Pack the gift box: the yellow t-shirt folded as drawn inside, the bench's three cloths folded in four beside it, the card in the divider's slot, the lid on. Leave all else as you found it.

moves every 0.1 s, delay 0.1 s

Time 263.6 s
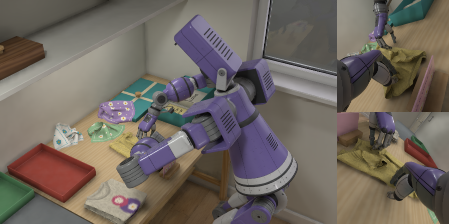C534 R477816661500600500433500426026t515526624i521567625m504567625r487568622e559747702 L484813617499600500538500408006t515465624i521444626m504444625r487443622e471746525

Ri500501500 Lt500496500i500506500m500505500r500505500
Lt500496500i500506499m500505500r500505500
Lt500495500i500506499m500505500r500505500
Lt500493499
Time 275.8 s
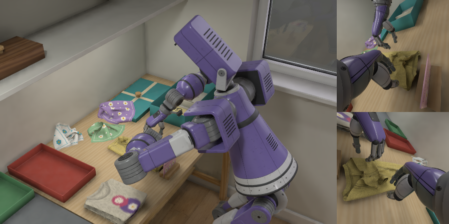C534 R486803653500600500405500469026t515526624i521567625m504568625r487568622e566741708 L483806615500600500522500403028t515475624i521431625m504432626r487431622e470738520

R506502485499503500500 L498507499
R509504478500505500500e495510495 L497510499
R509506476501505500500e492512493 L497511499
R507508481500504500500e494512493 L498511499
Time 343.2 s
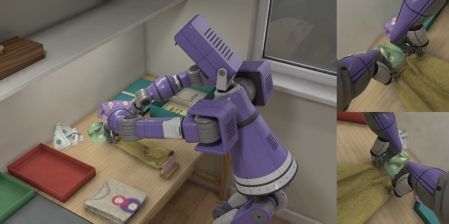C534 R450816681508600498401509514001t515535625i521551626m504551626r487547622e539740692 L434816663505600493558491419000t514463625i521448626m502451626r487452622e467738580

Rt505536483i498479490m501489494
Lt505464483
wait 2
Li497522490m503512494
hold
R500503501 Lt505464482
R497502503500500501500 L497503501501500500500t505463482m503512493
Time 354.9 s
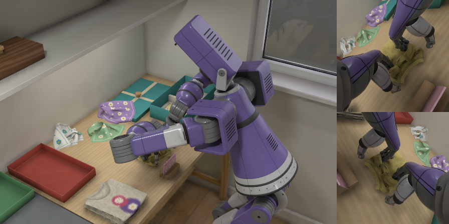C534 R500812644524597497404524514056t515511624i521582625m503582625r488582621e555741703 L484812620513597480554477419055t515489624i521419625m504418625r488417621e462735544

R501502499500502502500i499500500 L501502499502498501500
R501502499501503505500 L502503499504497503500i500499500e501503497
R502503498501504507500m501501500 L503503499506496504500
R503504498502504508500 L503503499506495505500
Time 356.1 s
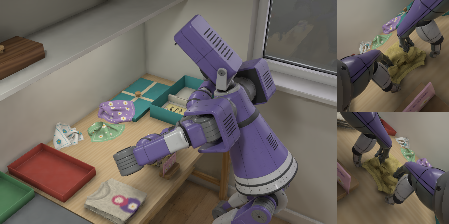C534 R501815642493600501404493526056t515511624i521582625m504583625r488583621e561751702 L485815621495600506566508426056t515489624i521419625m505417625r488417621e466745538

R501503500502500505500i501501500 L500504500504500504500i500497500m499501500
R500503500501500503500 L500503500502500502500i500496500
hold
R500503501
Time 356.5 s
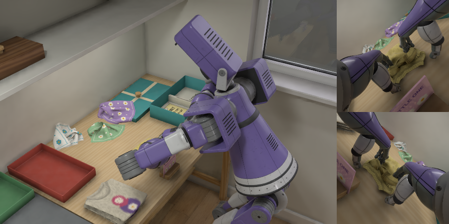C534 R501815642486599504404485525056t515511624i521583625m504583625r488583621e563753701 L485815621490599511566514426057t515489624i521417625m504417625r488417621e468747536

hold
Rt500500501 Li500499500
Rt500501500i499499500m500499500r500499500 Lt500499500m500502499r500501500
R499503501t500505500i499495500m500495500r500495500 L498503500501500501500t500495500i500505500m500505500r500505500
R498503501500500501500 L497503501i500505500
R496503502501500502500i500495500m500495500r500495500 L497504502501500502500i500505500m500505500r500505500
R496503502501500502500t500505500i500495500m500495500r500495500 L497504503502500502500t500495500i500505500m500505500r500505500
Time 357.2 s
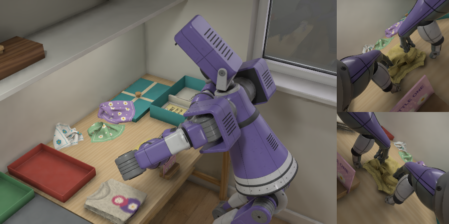C534 R501815642486599503404485525052t515513624i521580625m504580626r488579621e564753701 L485815621490599511566515426053t515488624i521420625m504421625r488421621e468747535

R497503502501500502500i500495500m500495500r500495500 L497504502502500502500i500505500m500505500r500505500
R496503502500500502500i500495500m500495500r500495500 L496504503i500504500m500505500r500505500
R496503502500500502500t500505500i500495500m500495500r500495500 L495504503502500502500i500504500m500505500r500505500
R496503502501499502500i500495500m500495500r500495500 L495504503502501502500t501494500i500504500m500505500r500505500
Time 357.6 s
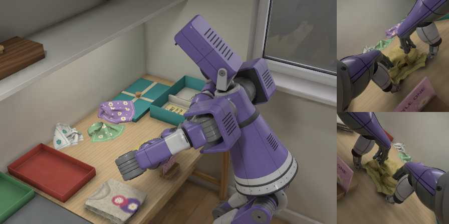C534 R500815643483599504405483525045t515515624i521575625m504574625r488573621e564754701 L485815622489599513565517426048t514488624i521425625m504426625r488427621e468748536

R496503502501499502500t500505500i500495500m500495500r500495500 L496504502502501502500i500504500m500505500r500505500
R496503502501500502500t500505500i500495500m500495500r500495500 L496504503502500502500t500494500i500504500m500506500r500505500e500501502
R496503502500500502500t500505500i500495500m500495500r500495500 L496504503502500502500t500494500i500504500m500506500r500505500e500501503
R496503502500500502500t500505500i500495500m500495500r500495500 L496504503t500493500i500504500m500506499r500505500
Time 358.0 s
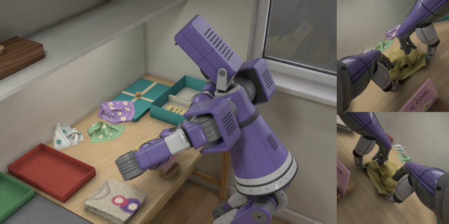C534 R498815643481598504405481524036t515518624i521570625m504569625r488567621e564754701 L484815623488598514564519426041t515486624i521430625m504431626r488432622e468748536

R497503502t500505500i500495500m500495500r500495500 L496504502t500494500i500503500m500506499r500505500
R497503502501500501500t500505500i500495500m500495500r500495500 L496504503501500502500t500493500i500503501m500506500r500505500
R496502502501499501500t500505500i500494500m500495500r500495500 L496503503t500493500i500503501r500505500
R496502501500499501500t500505500i500494500m500494500r500495500 L496503502502501501500t500493500i500504501m501505500r500505500
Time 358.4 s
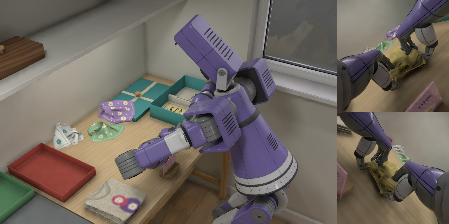C534 R497815644479598505405479524025t515523624i521563626m504563626r488560622e564754701 L482815624486598516564521426030t515482624i521436625m503439625r488440622e468747536

R497502501500500501500t500506500i500494500m500495500r500495500e498498501 L496503503502501501500t500493500i500505500m501506499r500505500
R497502501500500501500t500506500i500494500m500495500r500495500 L497502502t500493500i500505500m500506500r500505500
R497501502500499501500t499507500i500493500m500494500r500495500 L497502502t500493500i500505500m500506500r500505500
R497501502500499501500t499508499i500493499r500495500 L497502502501500501500t500492500i500505500m500506500r500505500
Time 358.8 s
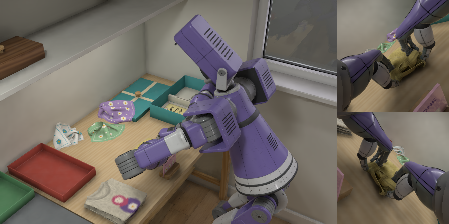C534 R496815644478597505405477523016t516527625i521557626m504558626r488554622e563753701 L481815625485597518562523425018t515476625i521442625m504444626r488446622e468748536

Rt499506499i500492498m500494499r500495500 L498502502t499491499i500505500m500507499r500505500
R498503501t500503499i500493498m500493499r500496500 Lt499496499i500506500m500507499r500504500
Ri499497499 Li500506499
Rt500509498i499497499m500498499 Li500506499m500503499
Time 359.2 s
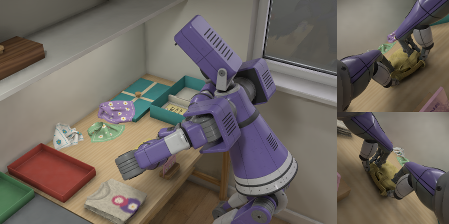C534 R495815644476597505405476522010t515528625i522552626m504553626r488548622e563753701 L481815626484597519562525426011t516474626i521447626m504449627r488452622e468748536

Rt501522494i499490496m501496497 Lt500483496i499506497m501505497
Rt503533488i498483492m501492495 Lt502470491i499512494m501508495
Rt503537484i498480490m501490494 Lt503461484i498516491m501511493
Rt503535485 Lt503463484i498515492m501511494
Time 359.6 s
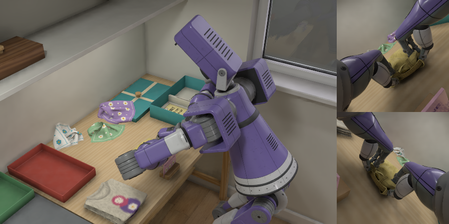C534 R494815644476597505405476522007t516530625i522552626m504553626r488547622e563753701 L481815626484597519562525426005t516472625i521452625m504451626r488453622e468748536

Ri496481491
R500502501t504534485i498479491m500489495
Rt504535485i498479490 Li497518491
R500501502i498478490m501488495 L499501500499500500500
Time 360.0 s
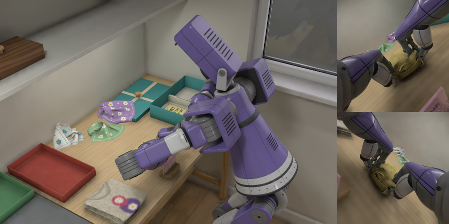C534 R495815644476597505405476522005t515532624i521552626m504553625r488547622e563753701 L481815626484597519562525426000t517467624i522451625m506452625r488453622e468748536

R499497502500499498500t504536484 L498497500498501499500m499511494
R498492503500498497500m502488494 L497492501498502498500
R496486503499497496500t504536484i498478489m502487494 L496487502497503498500
R495483503499497496500 L495484503496504498500
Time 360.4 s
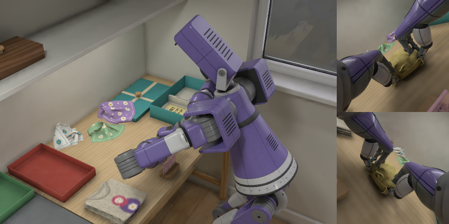C534 R494814644478597505405477521005t515532625i520551626m503552626r488547622e563751702 L480814625485597517562523425000t517467624i522451625m507452625r488453622e467746536

R494482503499497496500t504537484i498478489 L494482503497504498500e493480501
R493483504499497497500e495481506 L494482504498503498500
R492483505500497498500 L494483504498502498500
R492484506500497498500 L493484505499502499500
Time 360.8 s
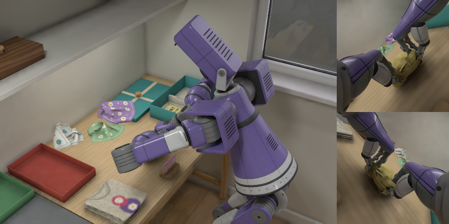C534 R493807646483599502403483517005t516532625i522551626m507552627r488547622e561745705 L478807626489598514558518421000t518467624i522451625m508452625r488453622e465739536

R491484506499497498500 L491485505499503499500
R491486506 L491487505
R492490505500499499500 L493490504499501499500
R495495503 L496494503499501499500
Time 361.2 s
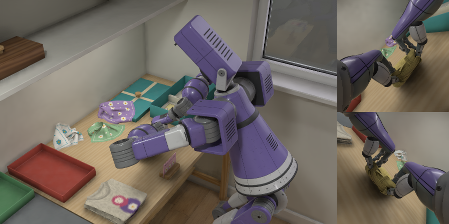C534 R489800648486599501402486513004t516532625i522551626m507552627r488547622e561738706 L475800629491599512556515418000t518467624i522451625m508452625r488453622e464733536

R498498501
R500499500500499500500
R500500500
hold
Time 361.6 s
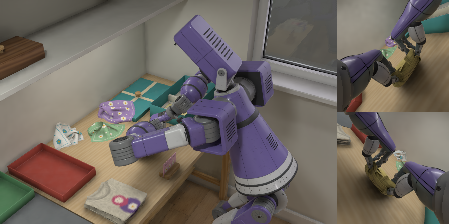C534 R487798649486599501402486512004t516532625i522551626m507552627r488547622e560737707 L474798629492599511555514418000t518467624i522451625m508452625r488453622e463732536

hold
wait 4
R497494502500500501500 L497494502501500501500
R494487504 L494487504
R490479507500499502500e500484503 L490479505502501501500
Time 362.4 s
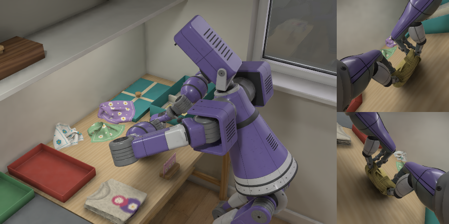C534 R487798649486599501402486512004t516532625i522551626m507552627r488547622e560737707 L474798629492599512555514418000t518467624i522451625m508452625r488453622e463732536

R489475508501498503500e501481504 L489475506502501502500
R487470509501498504500e502481504 L488471507503501502500
R488469508500498504500e504483504 L489470508503501502500
R489467509500498505500e506483504 L488467509504500503500
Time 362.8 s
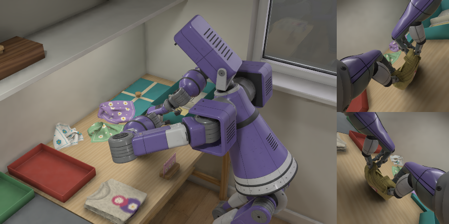C534 R482788652482598502402482510004t517532625i522551626m507552627r488547622e561730708 L469788632490598515554518418000t518467624i522451625m508452625r488453622e463726535

R490466511501499506500e508483505 L489466510505500503500
R492466514501500506500e510483505 L491465513505500503500
R494464516500500506500 L494465515505500503500
R498467518500500506500 L498467517506500504500e498486509
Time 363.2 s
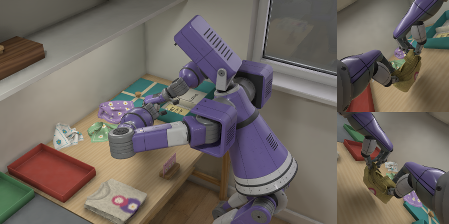C534 R478774657474597502404474508004t517533625i522552626m507552627r488547622e564723710 L465774637486597521552526419000t518466624i522451625m508452625r488453622e462720535

R502473518500500506500 L501473517505500504500
R506480518501500505500 L506479517504500503500
R510486518501500504500 L510486518503500502500
R514488521 L514488522
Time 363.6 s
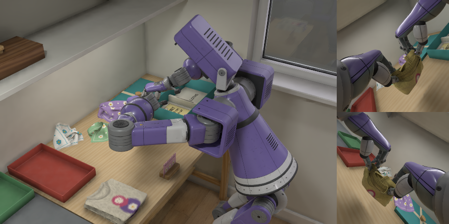C534 R477763663467594502406467509004t517533625i522552626m507553627r488547622e573718713 L464763643481594527551533421000t518466624i522451625m508452625r488453622e461716540

R517488526500500502500 L517489526502500501500
R519490530 L519490529e498494537
R520492532500500501500e542495501 L520491532501500501500e500493542
R521494533500500502500e543496498 L521493533501500501500e502495543
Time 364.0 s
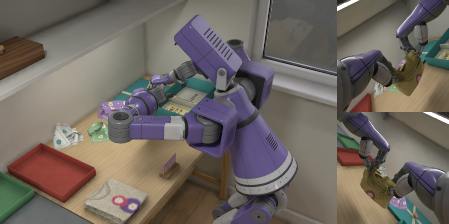C534 R484757674464593503407464508004t517533625i522552626m507553627r488547622e587717714 L471757654480593531551537422000t518466624i522451625m508452625r488453622e460714552

R521494533 L521494533502500501500e504497540
R521497533500500501500 L521497532
R521498532 L521498532
R521500530 L521500530
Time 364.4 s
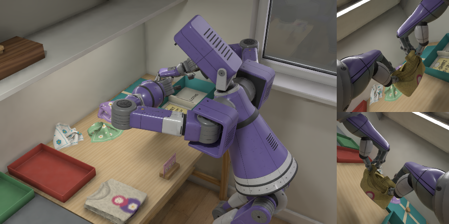C534 R493755688462592503408461508004t517533625i522552626m507553627r488547622e604716713 L480755668479592532550538423000t518466624i522451625m508452626r488453622e462713569

R520500529 L521500529e511500535
R522500529 L522500528e514498536
R523500528 L523500528e515499534
R524500529 L525501528e516501533
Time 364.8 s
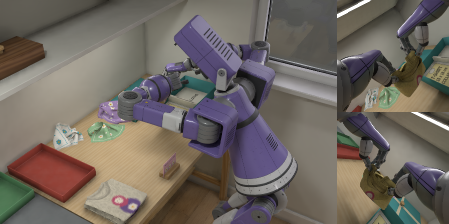C534 R502755700462592503408461508004t517533625i522552626m507553627r488547622e616717710 L488755681479592532550538423000t518466624i522451625m508452625r488453622e466713585

R525501527 L525501527e517502531
R525502526500500499500 L525501526e518502529
R525501525 L525501525500500500500
R525502524 L525502524e520513527
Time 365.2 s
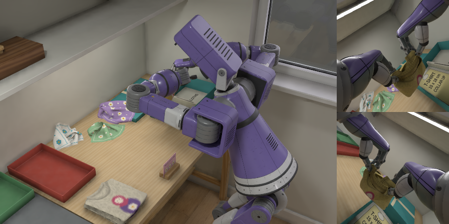C534 R512755712462592503408462509004t517533625i522552626m507553627r488547622e627719705 L499755692479592532550538422000t518466624i522451625m508452626r488453622e474714598

R525502524 L525502523e520516525
R524503522500500499500 L524503521499500500500
R524505519500500498500 L524504520499500499500
R523510516 L523509516499500499500
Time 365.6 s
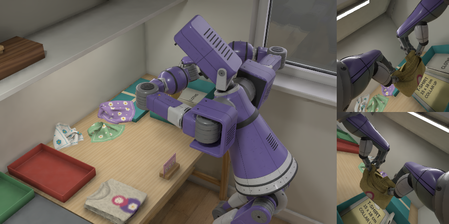C534 R522756722463593503408462509004t517533625i522552626m507553627r488547622e634721700 L509756702479593531550537422000t518466624i522451625m508452625r488453622e482718609

R521513512500499498500 L521513512499500499500
R517513509500500498500 L517513509499500499500
R512511506500500498500 L513511506
R506506503 L507506503
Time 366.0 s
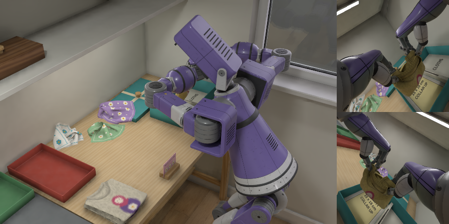C534 R531760727465594503407465508004t517533625i522552626m507553627r488547622e638722697 L518761707481594529551535421000t518466624i522451625m508452625r488453622e490721616

R502502501
hold
hold
hold
hold
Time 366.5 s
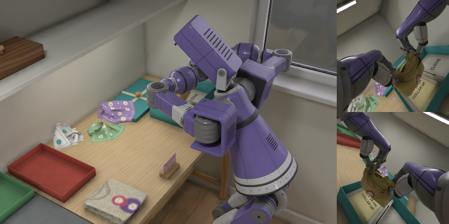C534 R533762728466594503406466508004t517533625i522552626m507553627r488547622e639722697 L520762708481594529551535421000t518466624i522451625m508452625r488453622e492722617

L500500500499500500500
hold
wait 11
L500500499
R501500498 L500500498 B502499500
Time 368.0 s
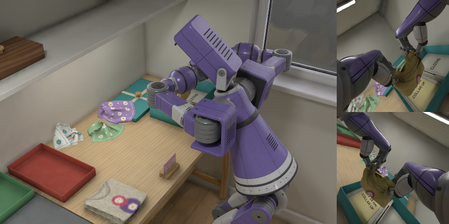C534 R533762728466594503406466508004t517533625i522552626m507553627r488547622e639722697 L520762708481594528551534421000t518466624i522451625m508452625r488453622e492722617

R502500495 L501500496 B504498500
R503500494 L503500494 B506496500
R504500492 L504500491 B508494500
R505500489e507503493 L505500489 B510493500
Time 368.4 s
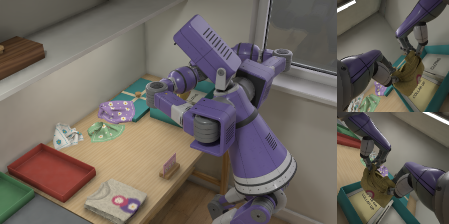C534 R533762728466594503406466508004t517533625i522552626m507553627r488547622e639722697 L520762708481594528551534421000t518466624i522451625m508452625r488453622e490722618

R505501488e507504492 L505501488 B511493500
R505500487e508504492 L505500487 B512492500
R505499486 L505500487 B513491500
R507501486 L506501486 B513491500
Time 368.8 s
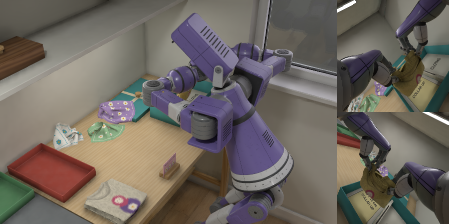C534 R532762728466594503406466508004t517533625i522552626m507553627r488547622e640723699 L520762708481594529551534421000t518466624i522451625m508452625r488453622e486722622

R506501487 L506501487 B513492500
R505500487 L505500487 B512493500
R505499488 L505499488 B510493500
R504499491 L504499491 B508494500
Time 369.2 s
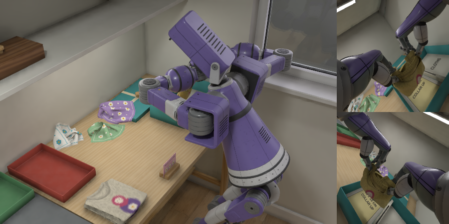C534 R532762728466594503406466508004t517533625i522552626m507553627r488547622e641723701 L519762708481594529551534421000t518466624i522451625m508452625r488453622e482723626

R504500494 L504500494 B506496500
R502500495 L502500496 B504498500
L500500497
hold
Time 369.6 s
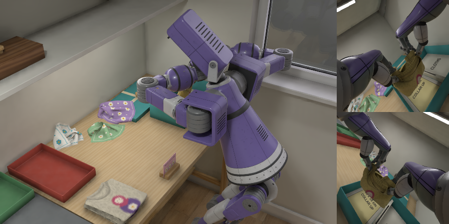C534 R532762728466594503406466508004t517533625i522552626m507553627r488547622e641723703 L519762708481594528551534421000t518466624i522451625m508452625r488453622e480723629

hold
hold
hold
hold
